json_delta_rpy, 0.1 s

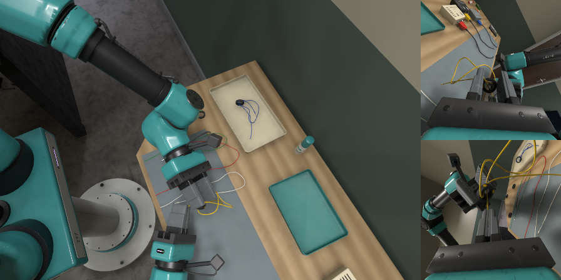R 484 -259 134, 57 82 2, 35 -22 -91, 0. L 539 -264 168, 3 -98 -19, -78 -14 61, 28. Camera 528 -335 686, 16 34 -93, 89 -45 -1

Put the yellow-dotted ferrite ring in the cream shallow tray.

{"right": {"position": {"x": -3.5, "y": -0.4, "z": -2.4}, "rotation": {"roll": -0.7, "pitch": -0.2, "yaw": 0.5}}, "left": {"position": {"x": 0.2, "y": -0.6, "z": 0.0}, "rotation": {"roll": -0.1, "pitch": 0.9, "yaw": 0.0}, "grip": 0.00}}
